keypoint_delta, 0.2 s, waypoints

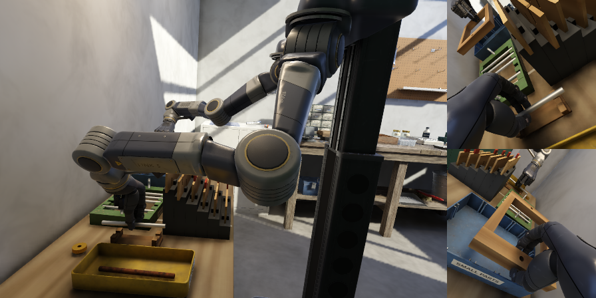R -240 249 1057, -2 98 -21, -8 -21 -97, 25, tips 16 26 124, 24 66 126, 7 66 125, -10 43 56, -22 42 51. L -201 312 542, 0 100 1, -2 1 -100, 5, tips 15 -35 124, 24 -55 125, 7 -56 125, -10 -40 60, -21 -40 55. Base. Camera 369, 1 21 98, 100 -7 0

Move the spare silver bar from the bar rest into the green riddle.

R500500501498496483501502513t503524493i497486495m499486493r500499500l500500500 L468470503501500516501498505t502486495i498508497m499507497r500499497l500500498
